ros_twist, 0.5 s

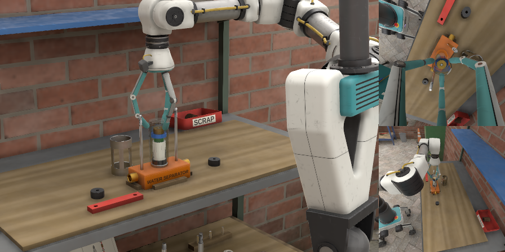R 590 -104 170, 0 1 -100, 97 -22 0, 46, tips 0 -29 198, 26 15 199, -26 15 199. Base. Camera -491 1066 637, 61 -74 -29, -77 -64 -1

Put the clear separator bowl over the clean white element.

twist: {linear: {x: 0.001, y: -0.001, z: 0.000}, angular: {x: 0.00, y: 0.00, z: 0.00}}
gripper: {position: 0.053}
thumb: {thumb_x: 0.000, thumb_y: -0.034, thumb_z: 0.006}
index: {index_x: 0.044, index_y: 0.025, index_z: 0.012}
middle: {middle_x: -0.046, middle_y: 0.027, middle_z: 0.012}
cmd_vel: {linear: {x: 0.000, y: 0.000}, angular: {z: 0.000}}
